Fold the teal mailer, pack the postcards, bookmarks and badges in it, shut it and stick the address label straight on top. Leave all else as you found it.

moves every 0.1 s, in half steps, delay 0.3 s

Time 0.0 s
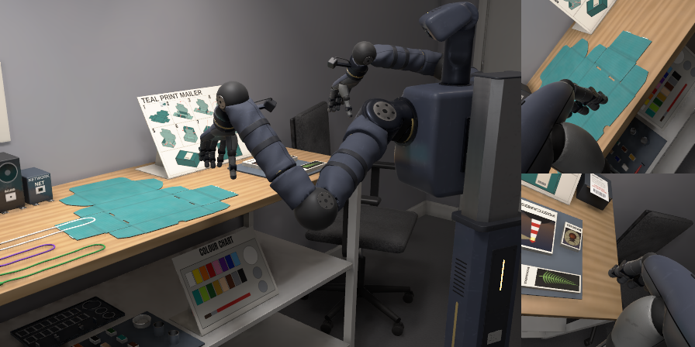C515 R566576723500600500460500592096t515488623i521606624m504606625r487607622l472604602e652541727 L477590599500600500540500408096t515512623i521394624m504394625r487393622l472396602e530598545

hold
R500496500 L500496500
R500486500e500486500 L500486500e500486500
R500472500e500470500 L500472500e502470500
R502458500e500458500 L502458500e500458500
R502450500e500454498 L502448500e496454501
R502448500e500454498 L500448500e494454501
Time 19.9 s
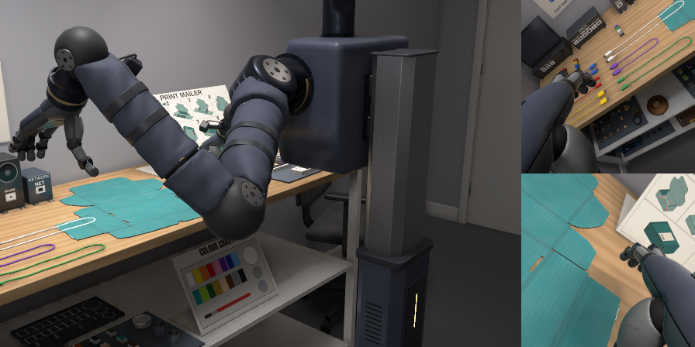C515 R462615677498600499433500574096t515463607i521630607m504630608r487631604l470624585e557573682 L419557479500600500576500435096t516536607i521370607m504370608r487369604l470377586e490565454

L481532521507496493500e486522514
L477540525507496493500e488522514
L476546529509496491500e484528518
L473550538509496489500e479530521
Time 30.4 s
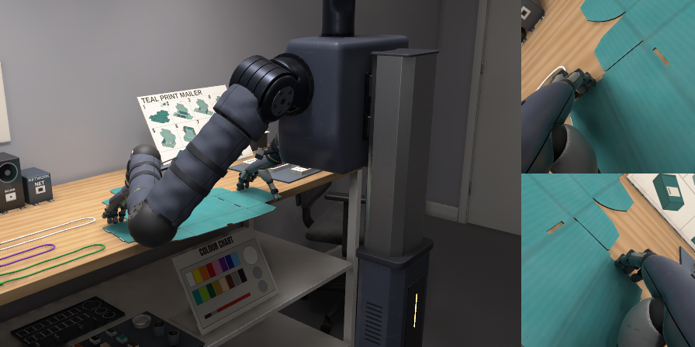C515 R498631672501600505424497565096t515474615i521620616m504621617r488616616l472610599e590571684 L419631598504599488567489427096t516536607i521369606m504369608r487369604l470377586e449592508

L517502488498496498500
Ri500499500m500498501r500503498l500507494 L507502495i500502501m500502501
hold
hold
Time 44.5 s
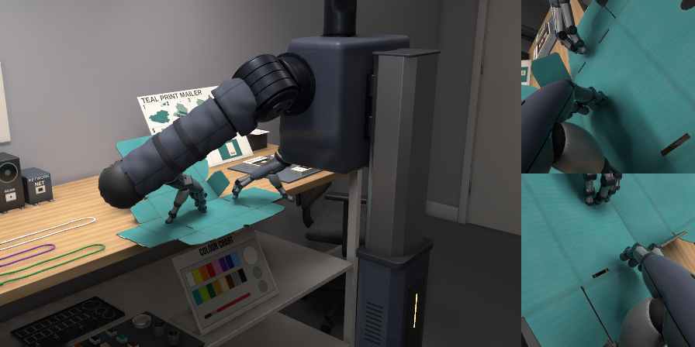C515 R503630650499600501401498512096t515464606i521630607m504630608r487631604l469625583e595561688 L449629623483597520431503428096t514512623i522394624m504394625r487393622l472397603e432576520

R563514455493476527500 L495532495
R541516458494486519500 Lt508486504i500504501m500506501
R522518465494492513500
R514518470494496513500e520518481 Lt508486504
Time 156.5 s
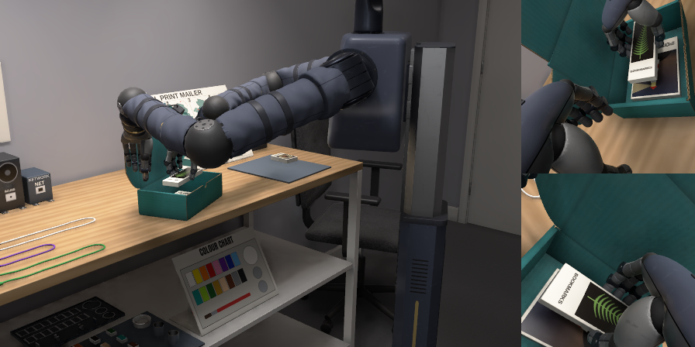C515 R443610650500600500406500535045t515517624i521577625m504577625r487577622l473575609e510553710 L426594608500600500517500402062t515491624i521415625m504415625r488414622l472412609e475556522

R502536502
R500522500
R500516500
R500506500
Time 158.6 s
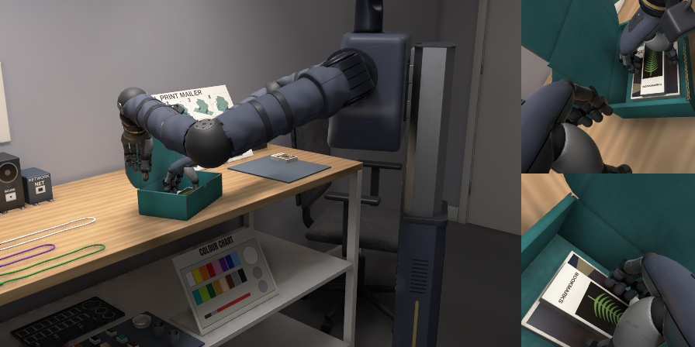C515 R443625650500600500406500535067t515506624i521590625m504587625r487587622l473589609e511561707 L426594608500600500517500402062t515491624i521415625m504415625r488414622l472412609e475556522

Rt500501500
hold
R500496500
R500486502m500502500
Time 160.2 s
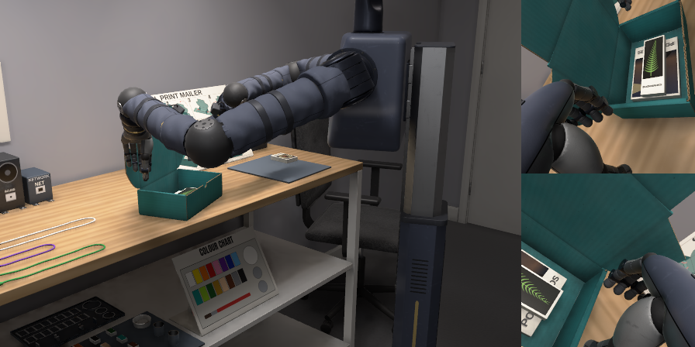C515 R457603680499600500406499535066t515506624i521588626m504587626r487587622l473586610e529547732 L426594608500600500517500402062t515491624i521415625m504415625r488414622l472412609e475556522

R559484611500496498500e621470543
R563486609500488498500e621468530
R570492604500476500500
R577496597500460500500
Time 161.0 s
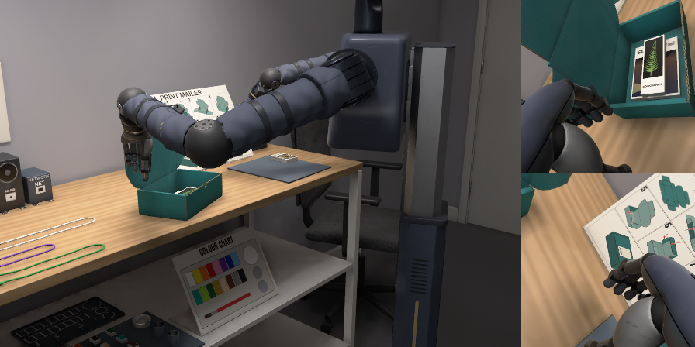C515 R485598726500600500401500514066t515506624i521588626m504587626r487587622l473586610e580536750 L426594608500600500517500402062t515491624i521415625m504415625r488414622l472412609e475556522

R564500572500454500500
R568500576500452500500
R579500580500448500500
R589502581500444500500
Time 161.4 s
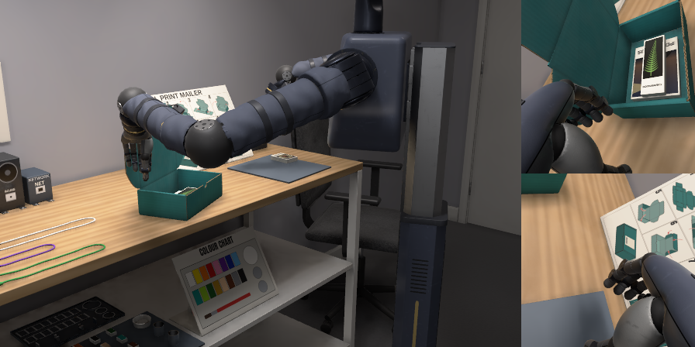C515 R499598743500600500402500480066t515506624i521588626m504587626r487587622l473586610e598532747 L426594608500600500517500402062t515491624i521415625m504415625r488414622l472412609e475556522

R600504574500440500500
R594504558498446500500
R557502531498468500500
hold
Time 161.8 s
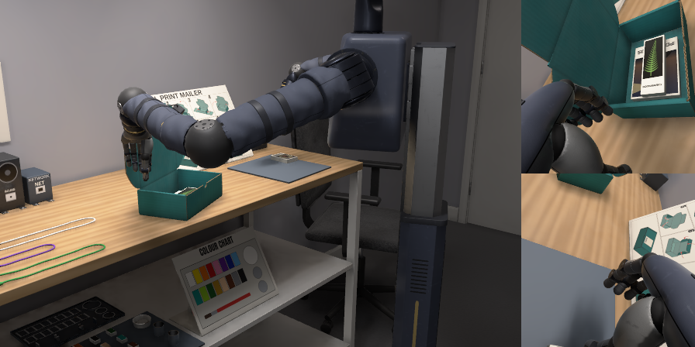C515 R517599759500600500416500445066t515506624i521588626m504587626r487587622l473586610e605530745 L426594608500600500517500402062t515491624i521415625m504415625r488414622l472412609e475556522

R500502498
R500502498502500498500
hold
hold
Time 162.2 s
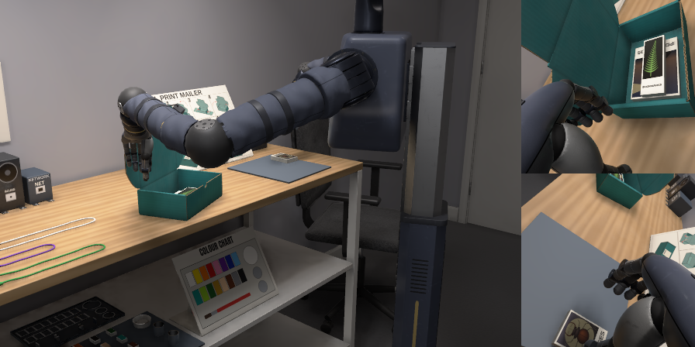C515 R527599765499600499429499430066t515506624i521587626m504587626r487587622l473586610e606530745 L426594608500600500517500402062t515491624i521415625m504415625r488414622l472412609e475556522

hold
R486538518t500498500i500502500m500502500r500502500l499505499
R474576534t500497500m500503500r500503500l499506498
R474598534
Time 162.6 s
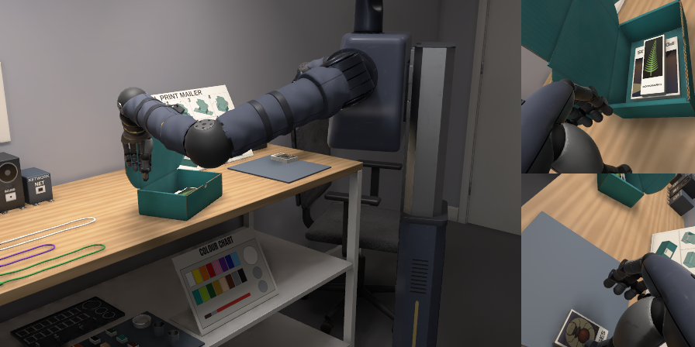C515 R527599765499600500429500430066t515506624i521587626m504587626r487587622l473586610e606530745 L426594608500600500517500402062t515491624i521415625m504415625r488414622l472412609e475556522

R485598522
R495580509
R500556500502502500500
R502536498
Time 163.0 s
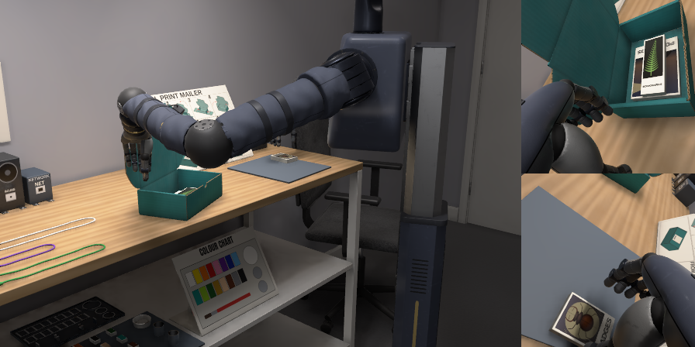C515 R523615771500600499429500430071t515504624i521589626m504590626r487590622l472592608e596534748 L426595608500600500518500402062t515491624i521415625m504415625r488414622l472412609e475556522

R500526500e482502504
R500514500e490498501
hold
hold
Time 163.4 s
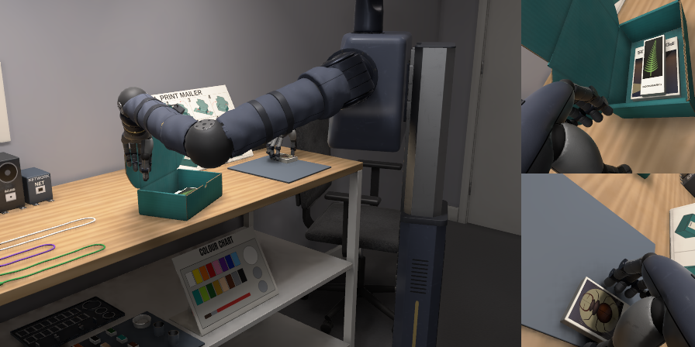C515 R523626771500600500428500431071t515504624i521589626m504590626r487590622l472592608e590538749 L426594608500600500517500402062t515491624i521415625m504415625r488414622l472412609e475556522

hold
Rt500505500i500497500m501496500r500496500l500493501
Rt500513500i500490500m501488500r500488500l500485501
Ri500490500r500488500
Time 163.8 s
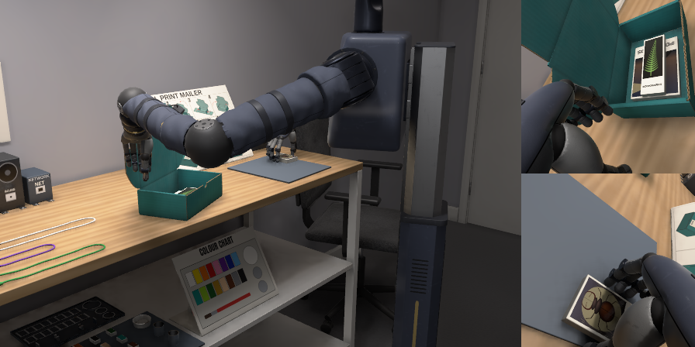C515 R522627771500600500428500431071t515504624i521589626m503590625r487590622l472592608e588538749 L426594608500600500517500402062t515491624i521415625m504415625r488414622l472412609e475556522

Rt500510500i500490500m500488500r500494500l500495500
Rt500504500i500501500m500503500r500499500l500503500
Rt501515498i499497499m500501499r500499500
Rt501524496i499492499m500499499r501497499
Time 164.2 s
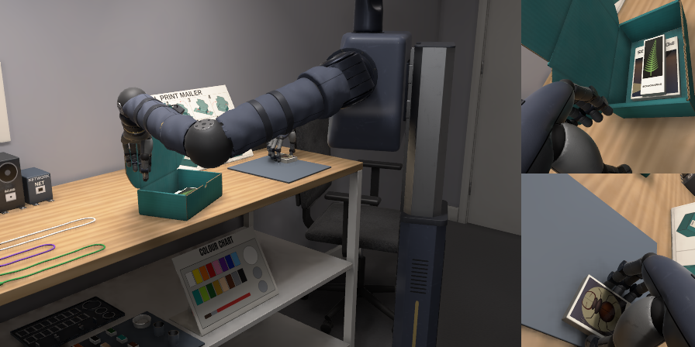C515 R522627771500600500428500431055t515512624i521582626m504582626r487581622l472578609e588538749 L426595608500600500517500402062t515491624i521415625m504415625r488414622l472412609e475556522

Ri499489499m500496499
Rt500524495i500484498m500491499l500497500
Rl500496500
hold
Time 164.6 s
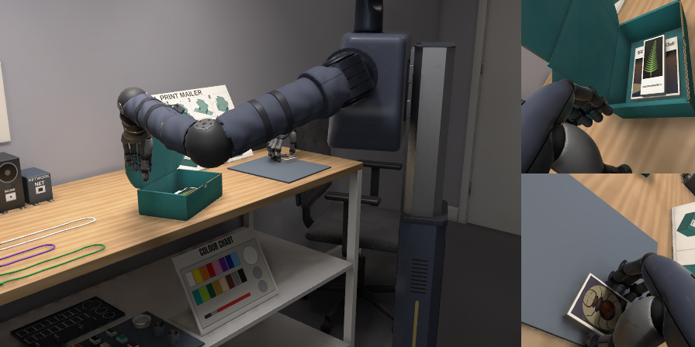C515 R523627771500600500428500431053t516515624i521583625m504583625r487582622l472582609e589538749 L426594608500600500517500402062t515491624i521415625m504415625r488414622l472412609e475556522

Rr500496500
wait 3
R500496502
R500488502
R500474500
R500456498
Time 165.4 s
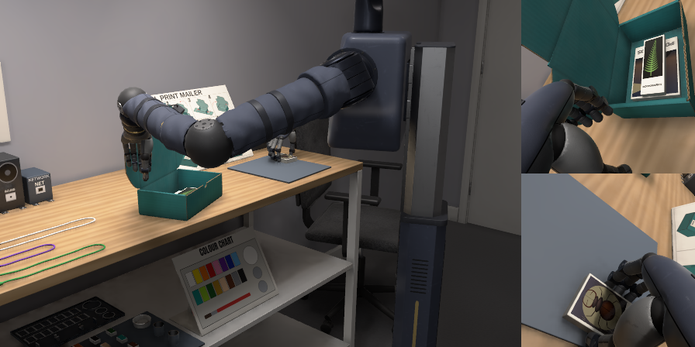C515 R523627771500600500428500431052t516515624i521582625m504582625r487582622l472578609e588538749 L426594608500600500517500402062t515491624i521415625m504415625r488414622l472412609e475556522

R497428496500502500500
R492406489500506500500
R478414471500518500500
R463432450498530500500t499524495
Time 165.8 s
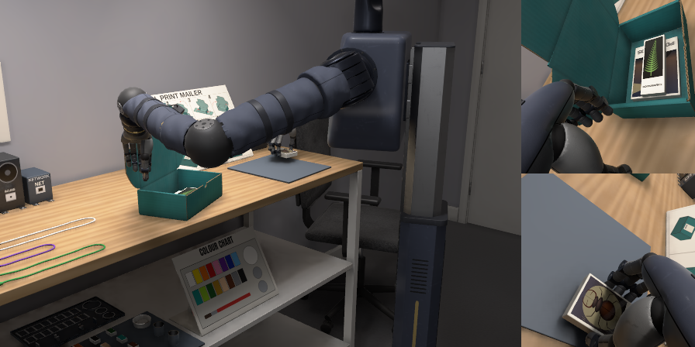C515 R522620771500600500428500431052t516515624i521582625m504582625r487581622l472578609e591536749 L426594608500600500517500402062t515491624i521415625m504415625r488414622l472412609e475556522

R455446437498536500500
R453456436500538500500
R449470434500540500500
R443484433500540500500
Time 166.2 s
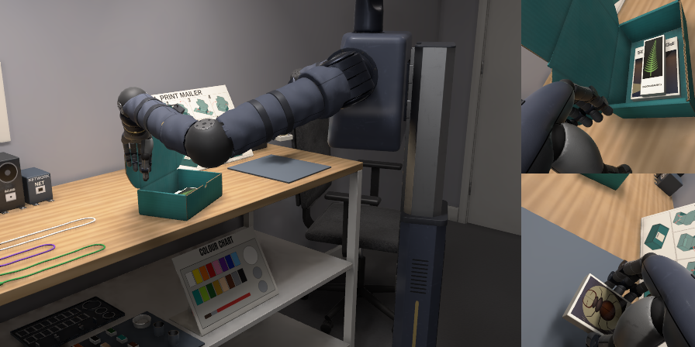C515 R517604764500600500418500443052t515515624i521582625m504582625r487581622l472578609e600532747 L426594608500600500517500402062t515491624i521415625m504415625r488414622l472412609e475556522

R441494431498538500500
R441498431498538500500
R439500431500540500500
R440500429500540500500
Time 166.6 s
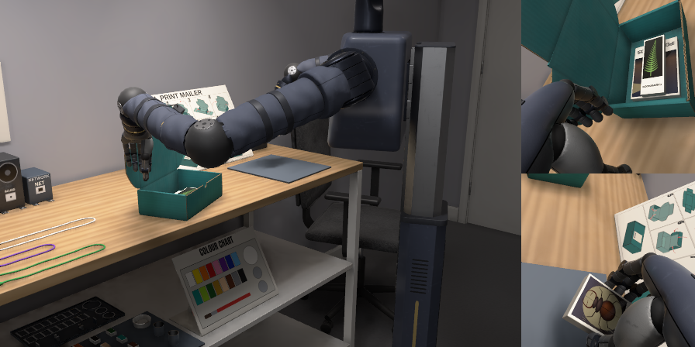C515 R506598750500600501405501468052t515515624i521582625m504582625r487582622l472578609e603531746 L426594608500600500517500402062t515491624i521415625m504415625r488414622l472412609e475556522

R440500429500540502500
R441500431500540502500
R439500433500540500500e416516509
R439498431500540500500e404512505
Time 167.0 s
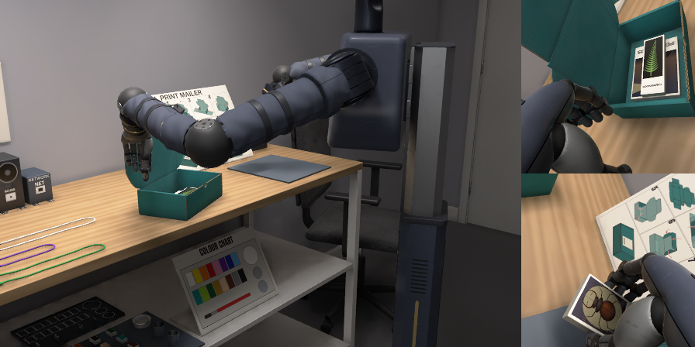C515 R493598735501600500400501496052t515515624i521582625m504582625r487582622l472578609e595533748 L426594608500600500517500402062t515491624i521415625m504415625r488414622l472412609e475556522

R438498429500536500500
R442502425500530500500
R446508414500520500500
R449512406
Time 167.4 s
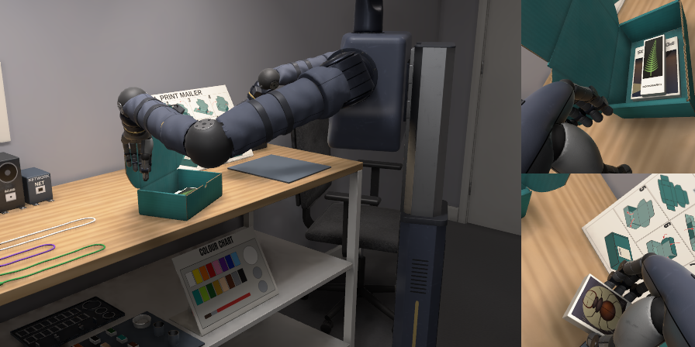C515 R480598721500600500403500524052t515515624i521582625m504582625r487582622l472578609e578536750 L426595608500600500517500402062t515491624i521415625m504415625r488414622l472412609e475556522

R451514402
R451514402e400518461
R453512401
R454510399
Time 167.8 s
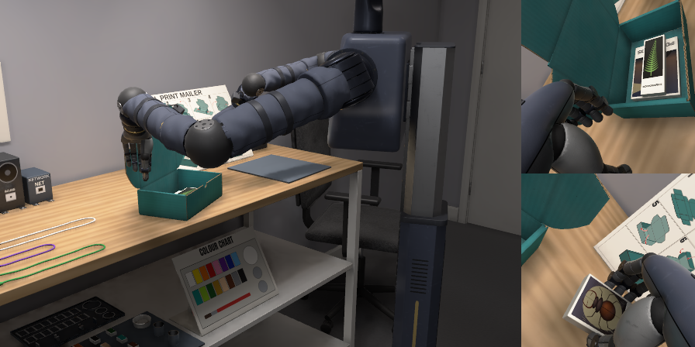C515 R468600702500600500406501535052t515515624i521582625m504582625r487582622l472578609e556541746 L426594608500600500517500402062t515491624i521415625m504415625r488414622l472412609e475556522

R456510397
R458506397e414516433
R458506399e420510428
R458506399e425512421
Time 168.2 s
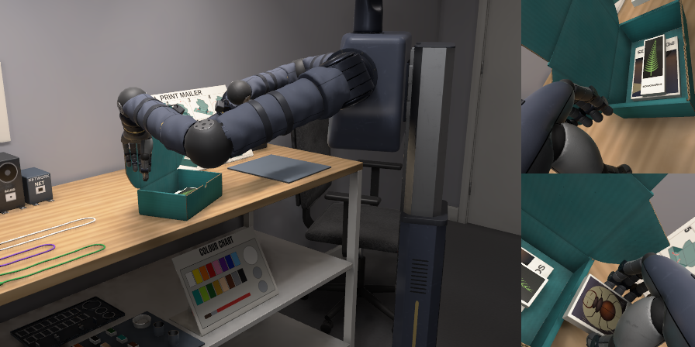C515 R458603681501600500406501535052t515515624i521582625m504582625r487582622l472578609e535545737 L426594608500600500517500402062t515491624i521415625m504415625r488414622l472412609e475556522

R456514399500500502500e433516418
R459518406
R474514443
R491504481
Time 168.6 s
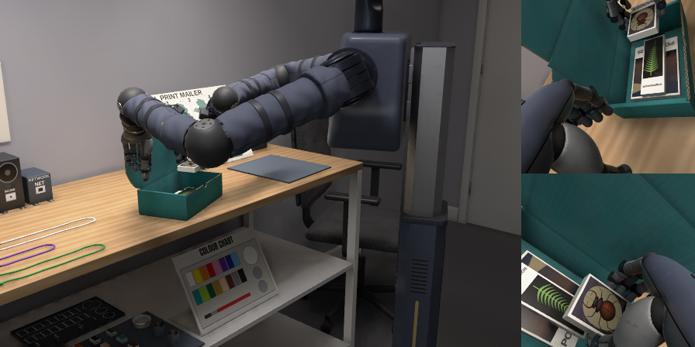C515 R448604659501600500406501535052t515515624i521582625m504582625r487582622l472578609e518549721 L426595608500600500517500402062t515491624i521415625m504415625r488414622l472412609e475556522

hold
hold
hold
hold
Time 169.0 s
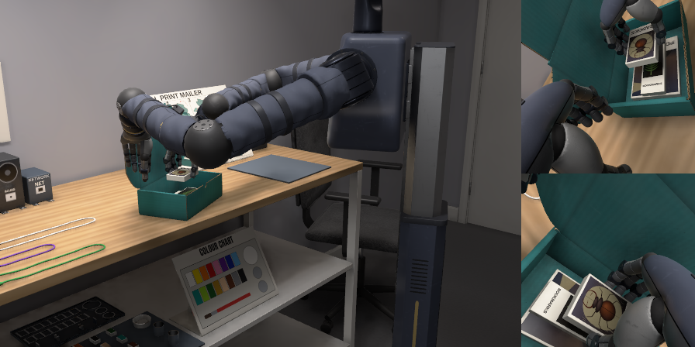C515 R444607649500600500406500535052t515515624i521582625m504582625r487582622l472578609e510551710 L426595608500600500517500402062t515491624i521415625m504415625r488414622l472412609e475556522

R496518499
R494536501
R496546503
R498544502
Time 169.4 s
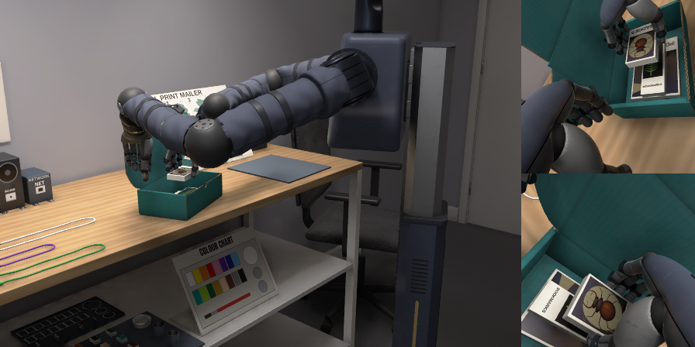C515 R444607649500600500406500535052t515515624i521582625m504582625r487582622l472578609e510551710 L426594608500600500517500402062t515491624i521415625m504415625r488414622l472412609e475556522

R500538502
R500530500e501510496
R500522500e499504496
R500516500
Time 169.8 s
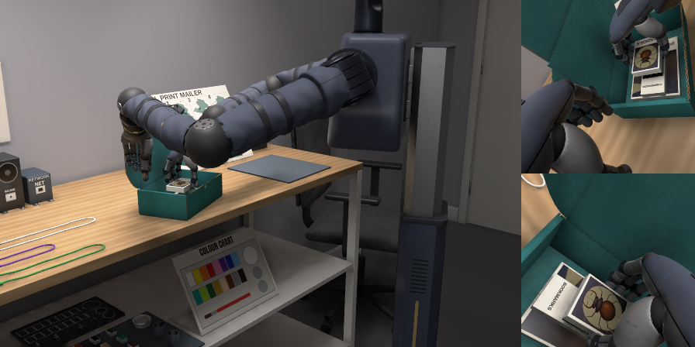C515 R443615650500600500406500535052t515515624i521582625m504582625r487582622l472578609e511556709 L426594608500600500517500402062t515491624i521415625m504415625r488414622l472412609e475556522

hold
hold
hold
hold
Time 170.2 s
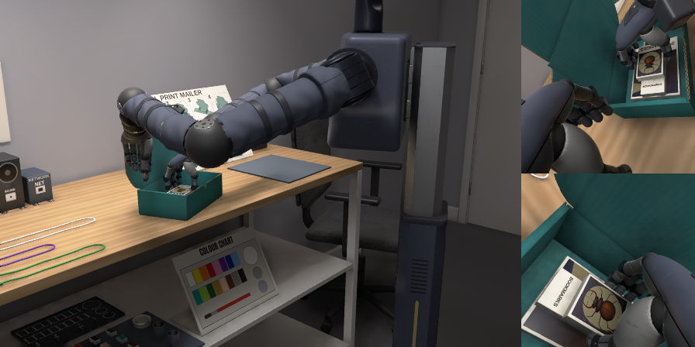C515 R443621650500600500406500535052t515515624i521582625m504582625r487582622l472578609e511558708 L426594608500600500517500402062t515491624i521415625m504415625r488414622l472412609e475556522

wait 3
R502500502t499512499i500493500m500496500r500498500 L503466510502484502500t500491500i500508500m500508500r500508500l500506500
Rt500499500i500499500m500499500r500499500 L505432522502470502500t500487500i500512500m500512500r500512500l500510500
Rt500499500i500502500m500501500r500502500l500502500 L508416527502464502500t500488500i500512500m500512500r500512500
Rt500498500i500503500m500503500r500503500l500503500 L508418529502464502500t500501500i500501500m501500500r500506500l500507499
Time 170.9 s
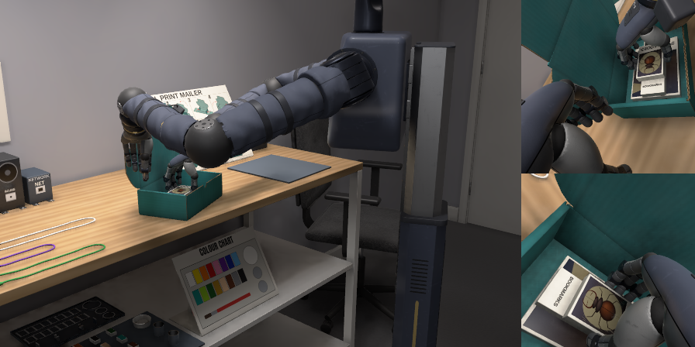C515 R443621650500600500406500535052t515515624i521582625m504582625r487582622l472578609e511558708 L426594608500600500519500402062t515491624i521415625m504415625r488414622l472412610e475556522

R500500500t500498500i500504500m500504500r500505500l500505500 L506418527503464504500t501490498i499506499m500502499r500505500l500507500
Rt500491500i500507500m500508500r500508500l500510500 L506420529503464504500t500499500i500504500m500503500l500501500
R500490500t500490500i500507500m500508500r500507500l500512498 L503430540504462501500t500497500i500505500l500503500
R500476500t500493500i500504500m500504500 L501438554504462501500t500500501m500504501
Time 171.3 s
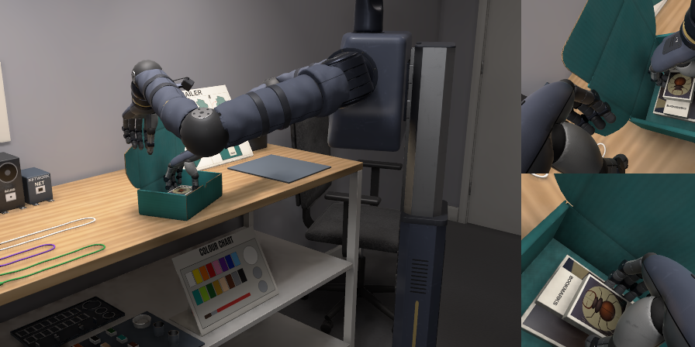C515 R443621650500600500406500535057t515512624i521584625m504583625r487583622l472580609e511558708 L427579613498600501541502409039t515480624i521426626m504426625r488427622l472422609e473551522

R500454502m500501500 L500442563502464502500t501488498i500506499m500502500
R503436506 L497446567500464502500t502473492i499514496m500506498
R519430524e508462533 L489458570503464504500t500501500i500499500m500501500e474464578
R536436546498500500500e528462557 L479472573503464504500
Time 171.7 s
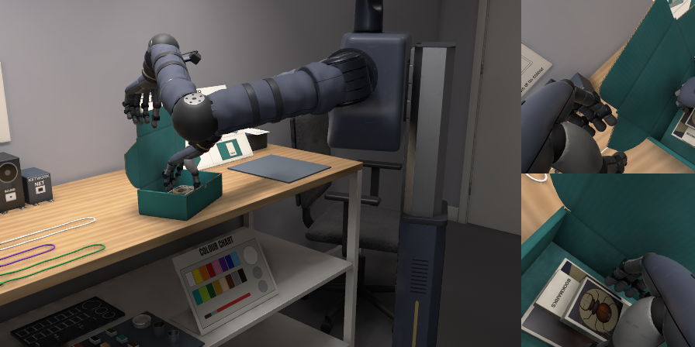C515 R443618650500600500406500535074t515502624i521591625m504592625r487591622l473590609e511557708 L428562623496600503566505425032t515477624i521431625m504430625r488430622l472427609e469545530

R537450568486500504500e557476583 L473482574503464504500
R533460580473500508500e585490598 L471488574503466504500
R530466587465500511500e604494599 L482496549500478502500
R527466585463500513500e610496586 L494498519
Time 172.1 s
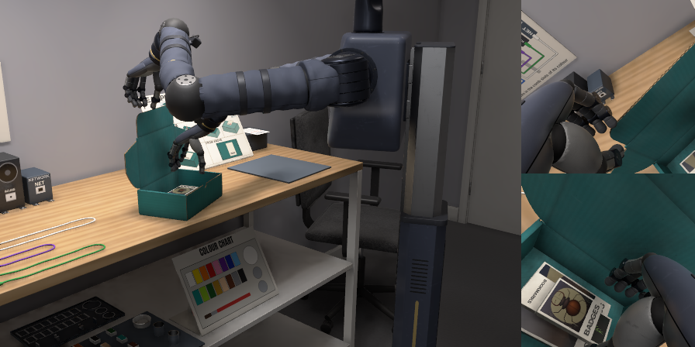C515 R448604656499600498406500535074t515502624i521591625m504591625r487592622l473590609e513550715 L424554638493600503583507445025t516472623i521432625m504431625r488430622l472428609e463538546

R529466581465500513500e615492576
R526466577465500513500e615486563
R520466578465500511500e605482549
R511466583463500511500e594478536
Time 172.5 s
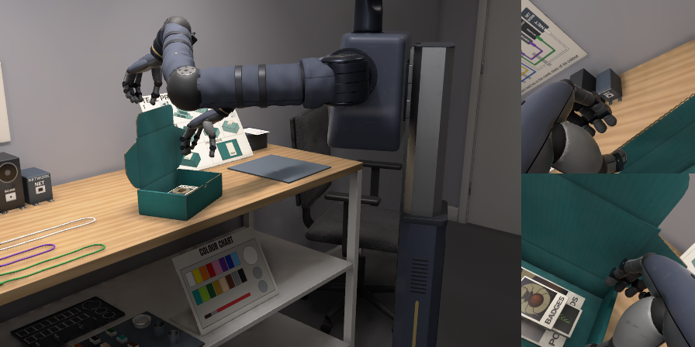C515 R453596674490596474406500535074t515502624i521591625m504591625r487592622l473590609e534548735 L421553647492600502590508457029t515475624i521431625m504431625r488430622l472428609e462535559

R499462583463500513500e576480524
R488458578465502513500
R475460570465502513500
R461462560465500513500
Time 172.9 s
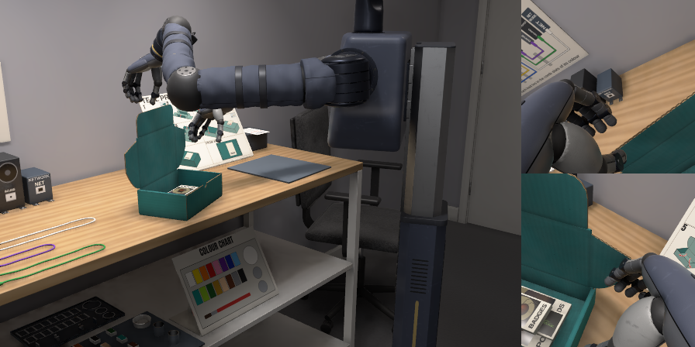C515 R457590687484587453406501535074t515502624i521591625m504591625r487592622l473590609e556545746 L421553646492600503590509457029t515475624i521431625m504431625r488430622l472428609e462535559

R444468548463500513500
R434474537465500513500
R454486520479500507500
hold
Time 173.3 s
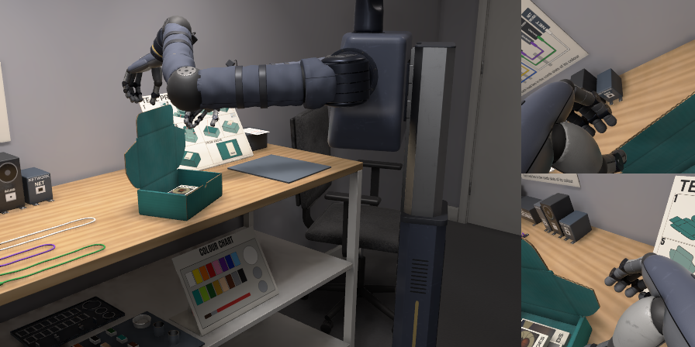C515 R452580702476570433406501535074t515502624i521591625m504591625r487592622l473590609e564543748 L421553646492600503590509457029t515475624i521431625m504431625r488430622l472428609e462535559

hold
R503498496500502502500
hold
R500500500500500500500
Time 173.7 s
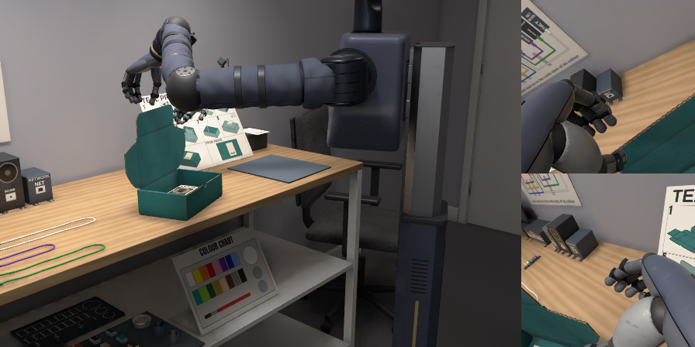C515 R443577707472557423406502535074t515502624i521591625m504591625r487592622l473590609e559547746 L421553646492600503590508457029t515475624i521431625m504431625r488430622l472428609e462535559

hold
hold
hold
hold
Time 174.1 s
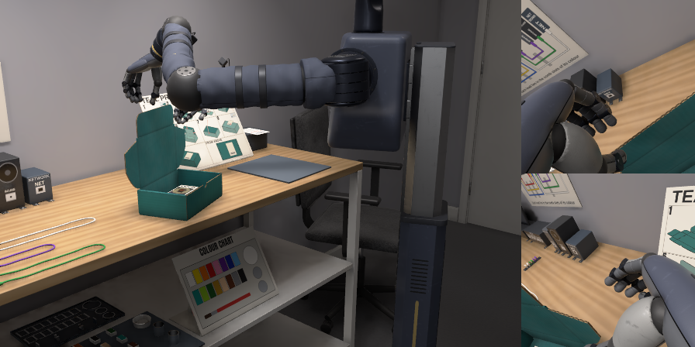C515 R443576707472557423406501535074t515502624i521591625m504591625r487592622l473590609e559547746 L421553646492600503590509457029t515475624i521431625m504431625r488430622l472428609e462535559

R500500498
hold
hold
hold
Rt500504500i500496500m500496500r500496500l500497500 L502526500
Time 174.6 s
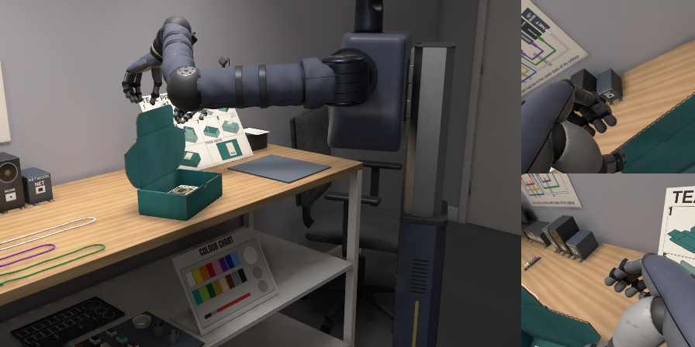C515 R443576706472557423406501535074t515502624i521591625m504591625r487592622l473590609e559547746 L421553646492600503590509457029t515475624i521431625m504431625r488430622l472428609e462535559

Rt500512500i500488500m500488500r500488500l500489500 L502552502
Rm500488500 L500556502
Rt500511500i500489500m500488500r500488500 L498538502
Rt500510500i500488500m500488500r500488500l499493499 L500518500
